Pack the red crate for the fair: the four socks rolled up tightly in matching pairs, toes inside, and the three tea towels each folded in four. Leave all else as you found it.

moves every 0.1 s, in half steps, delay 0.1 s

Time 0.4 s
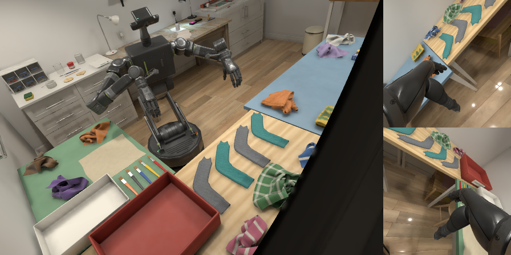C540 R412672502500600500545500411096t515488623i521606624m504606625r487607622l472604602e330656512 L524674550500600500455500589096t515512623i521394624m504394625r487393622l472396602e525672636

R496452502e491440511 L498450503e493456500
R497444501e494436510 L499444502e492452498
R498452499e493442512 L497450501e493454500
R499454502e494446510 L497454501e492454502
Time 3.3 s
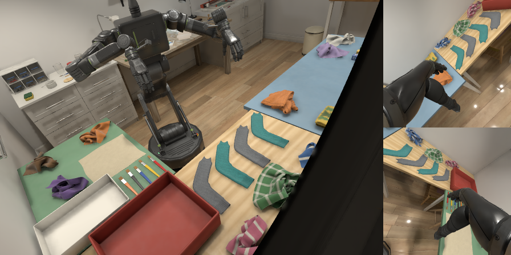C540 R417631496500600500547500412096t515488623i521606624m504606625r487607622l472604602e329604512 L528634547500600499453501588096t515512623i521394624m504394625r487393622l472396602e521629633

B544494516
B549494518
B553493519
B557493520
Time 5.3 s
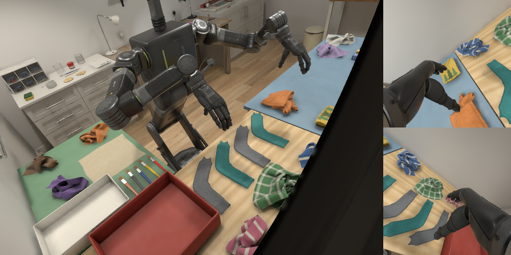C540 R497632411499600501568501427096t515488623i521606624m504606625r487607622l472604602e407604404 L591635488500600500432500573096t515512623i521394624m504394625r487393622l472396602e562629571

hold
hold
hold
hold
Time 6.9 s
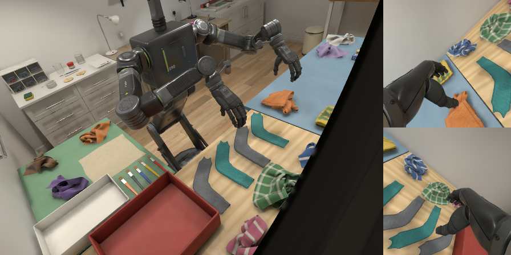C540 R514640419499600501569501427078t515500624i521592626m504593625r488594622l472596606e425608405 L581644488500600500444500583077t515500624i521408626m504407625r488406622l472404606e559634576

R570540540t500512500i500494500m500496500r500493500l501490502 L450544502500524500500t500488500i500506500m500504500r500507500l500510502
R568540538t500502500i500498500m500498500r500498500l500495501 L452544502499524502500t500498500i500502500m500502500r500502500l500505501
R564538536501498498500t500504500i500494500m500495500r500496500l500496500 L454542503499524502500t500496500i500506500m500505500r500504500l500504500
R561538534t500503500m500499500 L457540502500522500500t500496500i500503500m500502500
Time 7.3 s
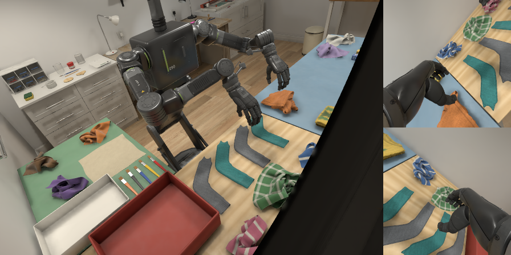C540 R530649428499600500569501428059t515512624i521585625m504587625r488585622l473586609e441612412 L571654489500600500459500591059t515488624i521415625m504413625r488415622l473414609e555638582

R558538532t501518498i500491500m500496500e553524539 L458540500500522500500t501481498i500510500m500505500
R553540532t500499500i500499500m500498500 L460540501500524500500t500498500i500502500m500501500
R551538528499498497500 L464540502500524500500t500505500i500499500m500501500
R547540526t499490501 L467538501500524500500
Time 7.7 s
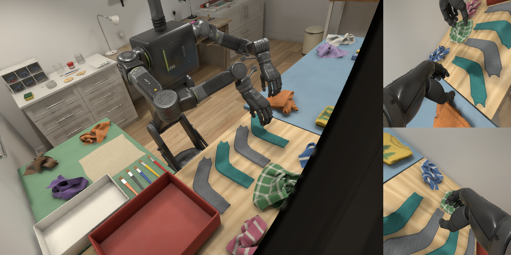C540 R543658435499600501570501429044t516521624i521579625m504583625r488583622l473585609e453616420 L563663489500600500476500597043t516478624i521422625m504418625r488417622l473415609e552640586

R544538524 L471536501500524500500
R540538522t500499500 L473538502500524500500
R537538520498498499500 L476538502500522500500
R532538517 L478534501500522500500
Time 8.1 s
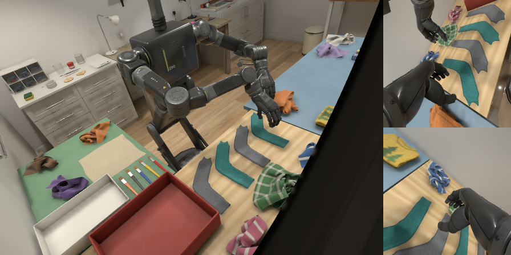C540 R553667440499600501571501429056t515511625i521582625m504583625r488583622l473585609e461619428 L557672490500600500493500600055t515488624i521418625m504417625r488417622l473415609e550642589

R529536513e529496529 L483534501500524500500
R526536511 L485534502500522500500
R521536508501498498500 L487532502500516500500
R515538507 L490532501500508500500
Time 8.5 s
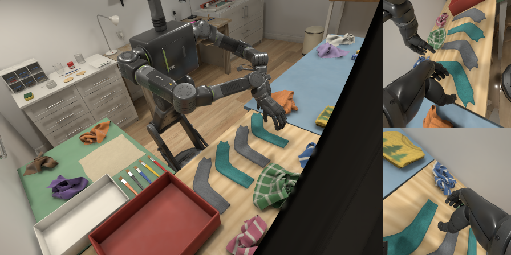C540 R560676443499600500571500430056t515511625i521582625m504583625r488583622l473585609e467620434 L553680490500600500510500599056t515488624i521418625m504417625r488417622l473415609e549643589

R512536503 L490532501500504500500
R511536504 L490530501500504500500
R510536503 L493528500500506500500
R510536503498500499500 L495528501
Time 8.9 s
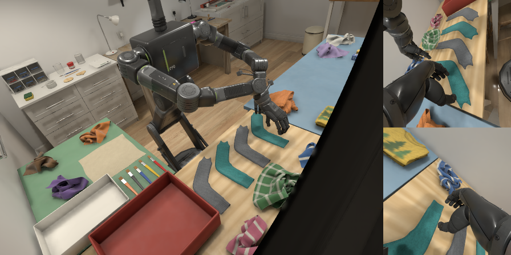C540 R564684444499600501572501431056t515511625i521582625m504583625r488583622l473585609e470623440 L552687490500600500515500599056t515488624i521418625m504417625r488417622l473415609e547645590

R507536500 L493528503500504500500
R506536501 L495528501498504499500
R504536500 L495526501498506499500
R503532499 L496522500
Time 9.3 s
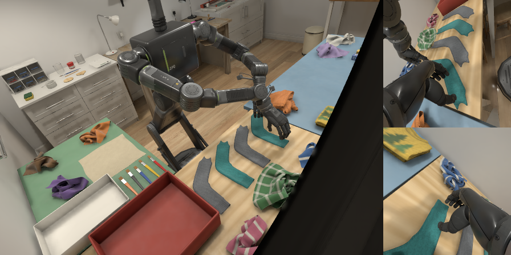C540 R566692444500600500572500431056t515511625i521582625m504583625r488583622l473585609e472626445 L551694490500600500519500598056t515488624i521418625m504417625r488417622l473415609e545647590

R499518497 L496514500500502500500
hold
hold
R497498501
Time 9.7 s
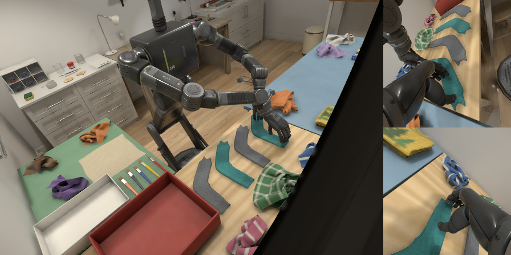C540 R567697444500600500572500431056t515511625i521582625m504583625r488583622l473585609e473628448 L551697490500600500521500598056t515488624i521418625m504417625r488417622l473415609e545648589

R497498501
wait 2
R496496500 L497496501
R496494500 L496494500
hold
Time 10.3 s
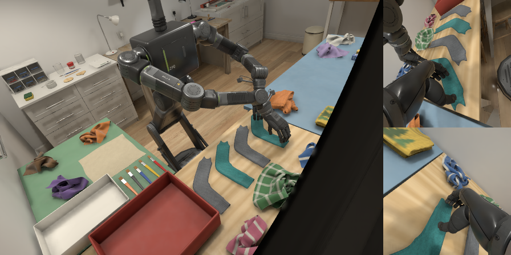C540 R567697444500600500572500431056t515511625i521582625m504583625r488583622l473585609e473628448 L551697490500600500521500598056t515488624i521418625m504417625r488417622l473415609e545648589

hold
hold
R496506502 L497506501
R495512501 L497512501
R495516501 L497516501
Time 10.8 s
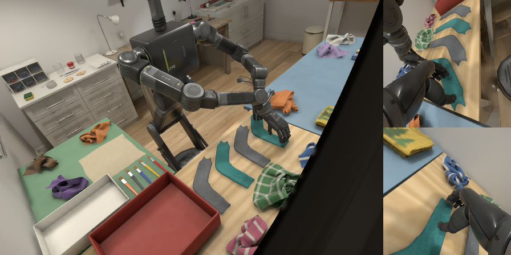C540 R566698445500600500572500431056t515511625i521582625m504583625r488583622l473585609e473628448 L550698490500600500521500598056t515488624i521418625m504417625r488417622l473415609e544648589

R497514501 L498514499
R497510501 L498510499
R497508501 L497508501
R497506501 L497508501
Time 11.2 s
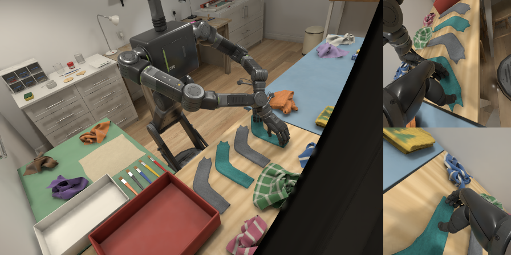C540 R566701445500600500572500431056t515511625i521582625m504583625r488583622l473585609e473630449 L550701490500600500521500598056t515488624i521418625m504417625r488417622l473415609e544649589

R496506502 L497506501
R497504501 L498504499
R497502501 L498504499
hold
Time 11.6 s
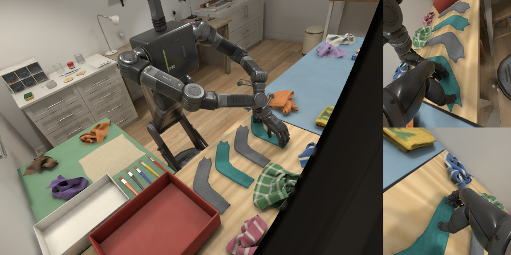C540 R566702445500600500572500430056t515511624i521582625m504583625r488583622l473585609e473630450 L550702490500600499521501598056t515488624i521418625m504418625r488417622l473415609e543650589

R497502501
Lt499500500
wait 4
Rm500499500
hold
Ri500500501 Lm499500500
hold
hold
Lm500500501
hold
Ri500500499
Lm500499500
hold
Rt501499500
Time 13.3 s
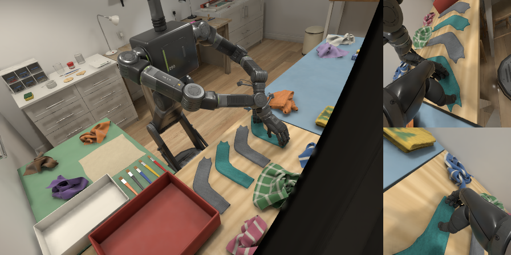C540 R566702445500600500572500431056t515511624i521582625m504582625r488583622l473585609e473630450 L550702490500600499521501598056t515489624i521418625m504418625r488417622l473415609e543650589

hold
hold
Lm500499501
Rm500501500
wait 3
Ri500500501
hold
hold
Rm500500501
Lm500498500
hold
Ri501501499
Rt500501500m500499500r500496500l500496500 Lt500496500i500502500m500501500r500505500l500505500
R495502501t500512499i500495499m500496499r500494500l500494500 L497502498t501486499i500507500m500504500r500506500l500506500
R493502503t501525496i499488499m500493498 L498502496t502473496i500514499m500508499
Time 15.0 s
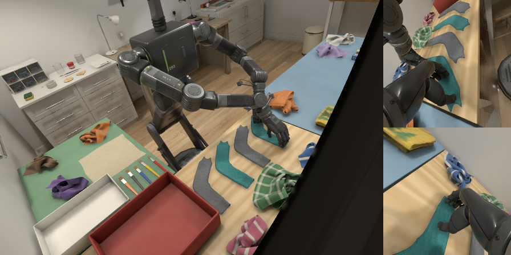C540 R566702445500600499572500430056t515511624i521582625m504582626r488582622l473584609e473630450 L550702490500600499520501598055t515488624i521418625m504418625r488418622l473416609e543650589

R492502505t503538490i499480497m500488497r500496500l500496500 L496502495t503462489i500521496m500512498r500504500l500504500
R493502503t503536488i499479496m500487498r500494500l500494500 L496502495t503467488i500521495m500513497r500506500l500507500
R493500503t502520493m500489499r500492500l500492500 L496500495t501484494i500514497m500511499r500510500l500510500
R493498503t500501501i500494499m500492500r500490500l500490500 L496498495t500498500i500505499m500506500r500508500
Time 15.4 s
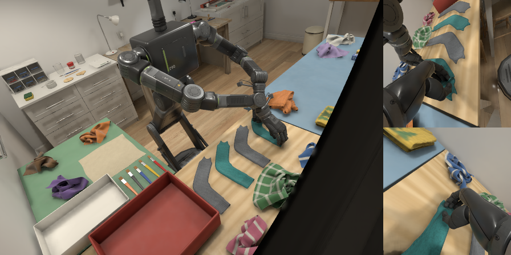C540 R565703446500600500572500431007t517546617i520564623m504571623r488576622l473577609e472631449 L550703489500600500521500598004t517453616i521437623m504430623r488425622l473423609e543650588

R493498503t499492505i500498501m500496501r500491500l500491500 L496498495t499509505i500500501m500500502r500503500l500502500
R493498503t499491505i500499501 L496498495t498519507i500495502m500496502r500499500
R492498505t499487505i500503501m500502501r500499500l500499500 L497498493t498522507i500492502m500495502r500497500l500497500
R492498505t499485505i501505502m500503502r500503500l500503500 Lt499514504i500494502m500498502r500501500l500501500
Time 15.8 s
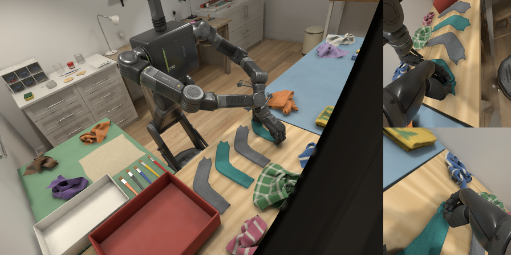C540 R565703446500600500572500430003t517543619i520561623m504563623r488565622l473566609e472631449 L550703488500600500521500598009t516459620i521437624m504434624r488432622l473429609e543651587

R493500503t499486504i501506502m500504502l500504500 L498500496t499508502
R493500503t499495502m500502501r500498500l500499500 L496502495t500501501i500503501m500503501r500504500l500504500
R493502503t500504500i500501500m500499500r500495500l500495500 L496502495t501490498i500504499m500502499r500505500l500505500
R493502503t501513497i500495499m500497499 L498502496t502476493i499511497m500505498r500505500l500505500
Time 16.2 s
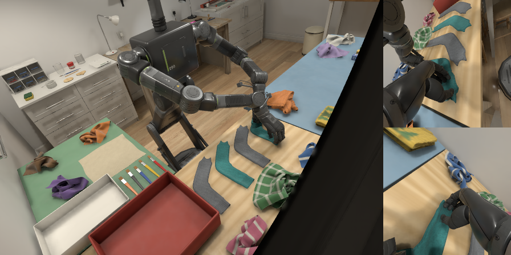C540 R564702447500600500572500431020t515531624i521565625m504566625r488567622l472569609e471631448 L550702487500600499521501598025t515473624i521433625m504433625r488433622l473430609e543651586

R493502503t502523491i499488496m500493498 L497502493t504464485i499517494m500508497r500504500l500504500
R493502503t504532484i499482494m500490497r500498500l500498500 L497500493t504469485i499516494m500508497
R492500505i499485494 L497498493t503478488i500514495m500507498r500503500l500503500
R492498505t503519490m500494498r500498500l500498500 L497498493t503478488i500515494m500506498
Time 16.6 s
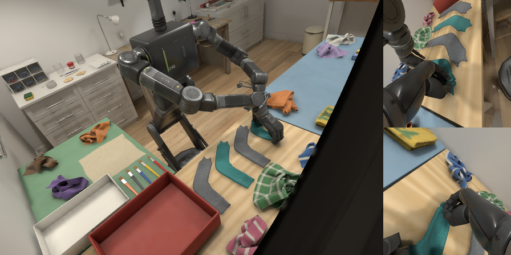C540 R563703448500600500572500431000t516548619i521560623m504560623r488562622l472563609e470631447 L549703486500600500521500598000t516454620i520440624m504440623r488438622l472436609e543652585

Rt503516491i500484494m500494498r500498500l500498500 Li500516494r500503500l500503500
Rt503516491r500497500l500497500 Lt503477487i499517493m501506498r500503500l500503500
Rt503517491i499483494m501493498 Li499518493
Rt503517490m501493497r500498500l500498500 Lr500502500l500502500
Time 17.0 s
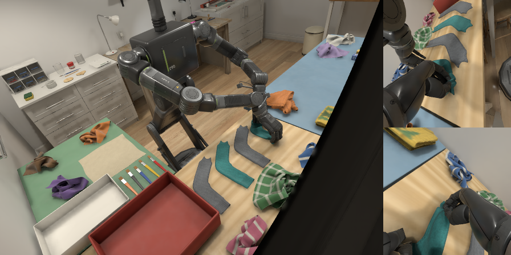C540 R562703448500600500572500431000t516553617i522559624m504559623r488559622l472561609e470632446 L549703485500600500521500598000t517453620i522439624m504442623r488441622l472439609e543652584

Rt504518489i498483493m501492497r500498500l500498500 Lt503477487m500506498
Rr500498500l500498500 Li498519493r500501500
Lt502476486r500501500l500501500
Rt505519489m500492497 Li498520493m500506498r500501500
Ri500483493r500499500 L497500501m500506498r500501500l500501500
Ri500482493m501491497 Li498520492r500501500l500501500
Rt505519488r500499500l500499500 Lt502475486i497520492m501506498r500502500l500502500
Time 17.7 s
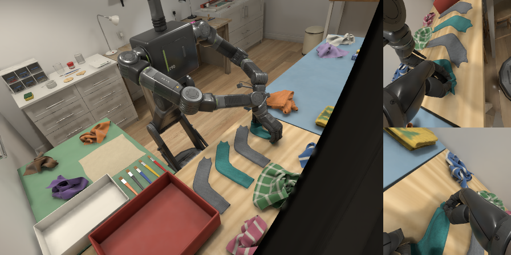C540 R562703448500600500572500431000t515553618i521558624m503558624r488556622l472558609e470631446 L549702485500600499521501598000t518452620i523439625m504444623r488444622l472442609e543652584

R497496501t505519488m501491497r500499500l500498500 L497498501
R497486501i497484493r500499500 L497488501i497521492
R498476499t504520488m500491496r500499500 L497476501t502474485m500506497r500501500
R498470499m500493497r500499500 L498470499i497522491m500507497l500501500
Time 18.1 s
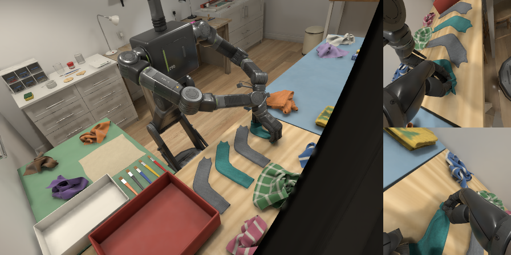C540 R562702449500600500572500431000t515555618i523556624m504555623r488554622l472556609e470631446 L549702485500600500521500598000t518452621i523439625m505445624r488446622l472444609e543652584

R500468500r500499500l500499500e497494493 L497470501i496523491r500501500
R498468499i498483492m501493497r500499500 L497470501r500501500l500501500
R498472499t501487507i499500501m501500502r500496500l500497500 L498470499t501475484
R498472499t500489507i498498501m501498502r500495500l501495500 L498470499i498524490m500506498r500501500l500501500
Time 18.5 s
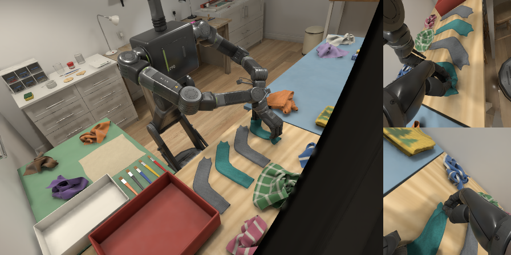C540 R562696448500600500572500430000t515555618i523556624m503554624r488553622l472555609e470629444 L549696486500600500521500598000t518451621i522439626m504447623r488447622l472445609e545650585

R498470499t500490506m500497501r500494500l501495500 L497470501t502474485
R498470499t500492503i499494500m500496500r500500499l501500500 L497470501m500506497
R497472501t501497501i499495498m500498499l500502500 L497474501i490518492m501507497r500501500l501501500
R497484501i499495498m500498499r500503500 L497484501
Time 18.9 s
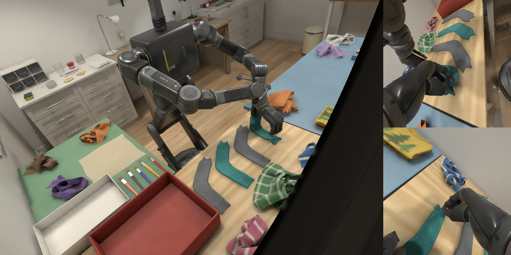C540 R563690448500600500572500431000t514550622i521557627m504552626r488548622l473550609e470627442 L549690485500600500521500598000t517447619i530445625m503446624r488447622l472445609e546648585

Ri499496498 Lr500501500
Lr500501500l500501500
Rt501497500i500496499m500499499
Rt500491502i500501500m500505501r499506501l499505501 Li490517492
R498500499500502500500t500475503i501514501m499520502r499519501l498517502 Lt503478486
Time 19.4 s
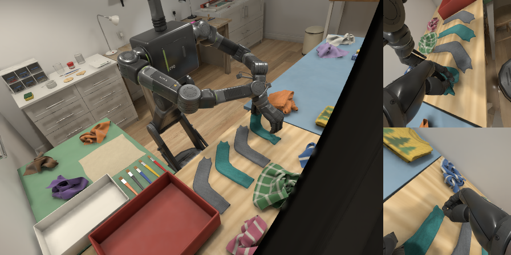C540 R563688448500600500572500431000t514550622i521557626m504552626r488551622l472553609e470626441 L549688486500600500521500598000t517446619i530445625m504445624r488449622l473447609e547648585

R497504498t500465502i501523500m499531502r500530501l499527501 Lt503478486i491518492
R497504498500502500500t500468500i500518499m500521499r501522499l500523500 Li493520491m501510496r500501500l500501500
R498504499500502500500t500481499i499515499m501513498 Lt504478486i493521491
R498504499500502500500m501505498r500506499l502508498 Li491520491
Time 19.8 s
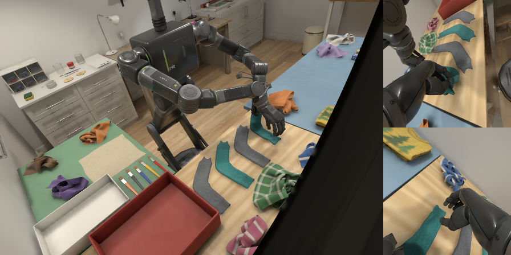C540 R563689448500600500571500430043t515519624i522575626m503578627r487577623l471577611e470626442 L549688486500600500521500598000t517446619i529444625m504445625r488449622l473447609e547648585

R498506499501504498500
R498506499t501500500i500501499r500503500l501503499 Li497524489
R497506501500502500500 Lt507478486r500501500
R498504499 Li499525489
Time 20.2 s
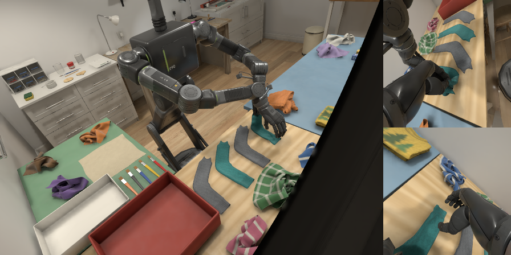C540 R563691448500600500570500428057t515511624i521583626m504583625r487583622l472585609e470627443 L549688485500600500521500598000t513445619i521440626m502445625r488450622l472448609e547648585

R498506499498502499500 Lm502511494l500501500
R498506499 Lm502512494
R497508501500502500500
R496508500
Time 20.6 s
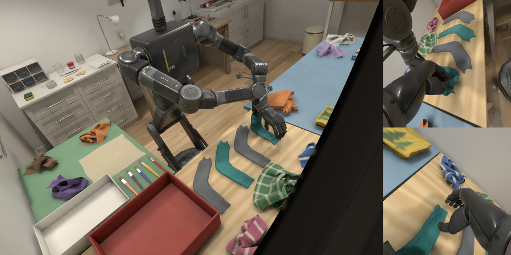C540 R563693447500600500569500427056t515511624i521582625m504583625r488583622l472585609e470628444 L549688486500600500521500598000t514445619i523441626m503444626r488450622l472449609e547648585

R496508500
R498510499
R497512501
R497512501
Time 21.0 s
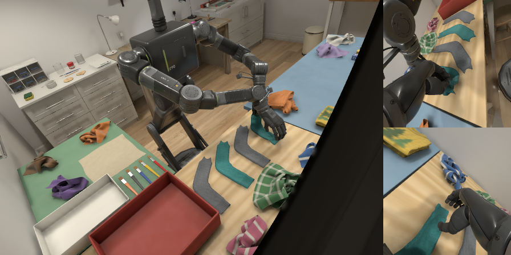C540 R563695447500600500568500427056t515511624i521582625m504583625r488583622l472585609e471629445 L549688485500600500521500598000t514445619i523441626m503444626r488451622l472449609e547648585

R497512501
R497512501
R497510501
R498510499
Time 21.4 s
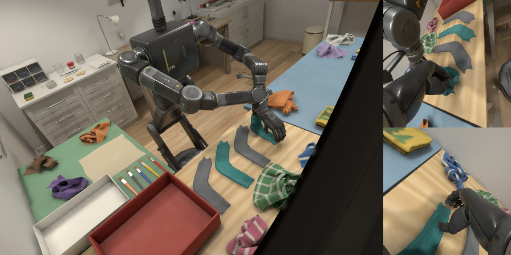C540 R563698447500600500568500427056t515511624i521582625m504583625r488583622l472585609e471630446 L549688485500600500521500598000t514445619i523441626m503444626r488451622l472449609e547648585

R498510499
R497510501
R497508501
R497508501
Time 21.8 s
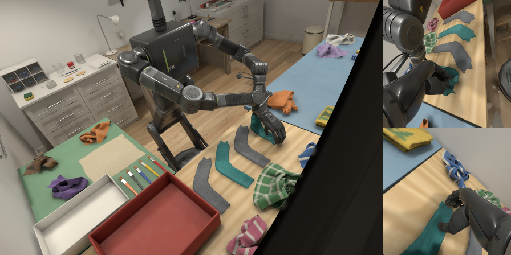C540 R563701447500600500568500427056t515511624i521582625m504583625r488583622l472585609e471631447 L549688485500600500521500598000t514445619i523441626m503444626r488451622l472449609e547648585

R497508501
R497508501
Rt500500501
hold
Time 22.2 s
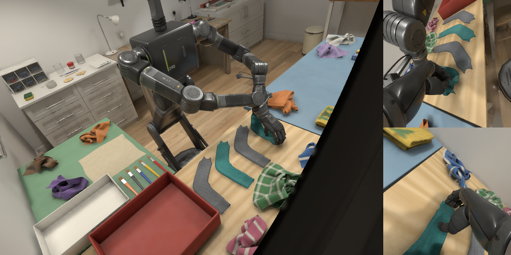C540 R563703447500600500568500427056t515511624i521582625m504583625r488583622l472585609e471632448 L549688486500600500521500598000t514445619i523441626m503444626r488451622l472449609e547648585

Rm500499500
hold
hold
R495508497503500502500
R496510495508500507500
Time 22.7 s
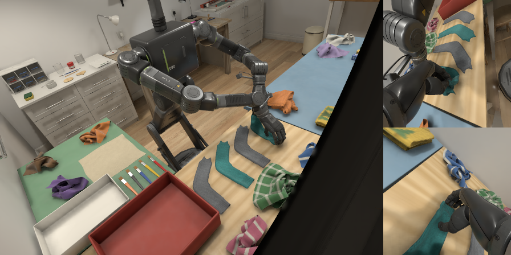C540 R563702448499600500568501427056t514512625i521582625m504582625r488583622l472585609e471631449 L549688486500600500521500598000t514445619i523441626m503444626r488451622l472449609e547648585

R495510497508502507500
Rt501501500i500498501m500499501r500498500l500499500
Rt500502500m500500501r500494500l500494500
R490512501502500504500t500508499i500495500m500498500
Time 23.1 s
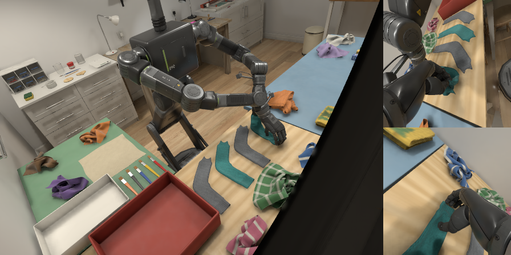C540 R563702447497600504568505427055t515511625i521582625m504582625r488582622l472585609e472631450 L549688486500600500521500598000t514445619i523441626m503444626r488451622l472449609e547648585

R488512504t501513498i500492499m500497499r500495500l500495500
R487512506t501514498i499491499m500495499r500497500l500497500
R487512506504500505500t501511499i499488500m500495500r500497500l500497500
R487510506t500508499i499488500m500495500r500496500l500496500
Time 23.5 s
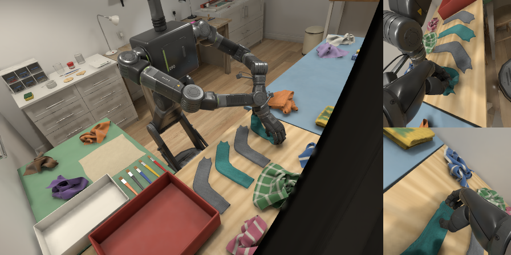C540 R563702448497600504568505427042t516523623i521581625m504579624r488576622l472578609e472631449 L549688486500600500521500598000t514445619i523441626m503444626r488451622l472449609e547648585

R487512506t500506499i500488499m500495500r500495500l500495500
R487512506506500506500t500505499i500488499m500495500r500495500l500495500
R486512508t500504499i500489499m500495500r500495500l500495500
R488510509505500508500t500504500m500496500r500496500l500496500
